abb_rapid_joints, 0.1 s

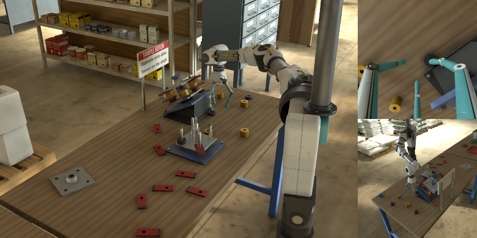R joints 94 70 -113 45 106 -75 -33, 455 -808 34, 0 0 -100, 100 10 0, 76, tips 0 -44 200, 39 22 199, -39 22 200. Torso joints 337. Base. Camera 44 1062 988, 28 -83 -48, -95 -31 -1
MoveAbsJ [93.8,70.2,-113.1,44.7,106.0,-74.7,-33.2], vmax, fine, tool0;
g_MoveTo 75.9;
Set_thumb [0.0,-43.9,199.8];
Set_index [38.7,21.9,199.4];
Set_middle [-38.7,22.1,199.6];
Set_torso [337.0];
Set_base [0.0,0.0,0.0];

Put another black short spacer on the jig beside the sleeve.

MoveAbsJ [93.0,70.0,-113.0,44.6,106.3,-74.1,-33.2], vmax, fine, tool0;
g_MoveTo 75.5;
Set_thumb [0.0,-44.1,199.1];
Set_index [38.6,21.8,199.5];
Set_middle [-38.7,21.8,199.8];
